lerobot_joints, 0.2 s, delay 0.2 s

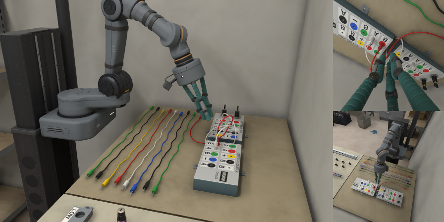R joints -18 31 -1 121 -1 42 -105, 575 -9 952, 42 0 -91, -87 27 -41, 14. Torso joints 641. Base. Camera 670 -971 1340, -23 90 -36, 97 25 1
{"j1.pos": -18.1, "j2.pos": 31.3, "j3.pos": -1.2, "j4.pos": 121.3, "j5.pos": -1.4, "j6.pos": 41.5, "j7.pos": -104.6, "grip.pos": 11, "t1.pos": 640.6, "forward.pos": 0.0, "left.pos": 0.0, "turn_left.pos": 0.0}

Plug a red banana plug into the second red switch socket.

{"j1.pos": -17.4, "j2.pos": 28.9, "j3.pos": 5.2, "j4.pos": 105.9, "j5.pos": -2.7, "j6.pos": 70.3, "j7.pos": -93.1, "grip.pos": 11, "t1.pos": 640.5, "forward.pos": -0.1, "left.pos": 0.0, "turn_left.pos": 0.0}
